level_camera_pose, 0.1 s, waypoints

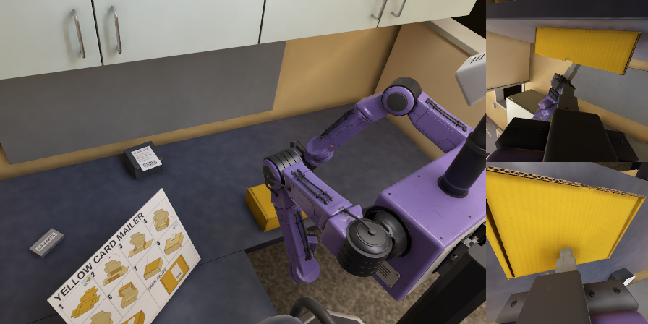R 282 1099 992, -39 92 0, -69 -29 -67, 0. L 302 1060 809, 6 13 99, -100 0 6, 0. Base. Camera 1188, 7 71 70, 99 -11 0
R570775498461592500431471433000 L575765452506513599400500506000 B500500500

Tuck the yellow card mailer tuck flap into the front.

R573764499462592500431471433000 B499500500
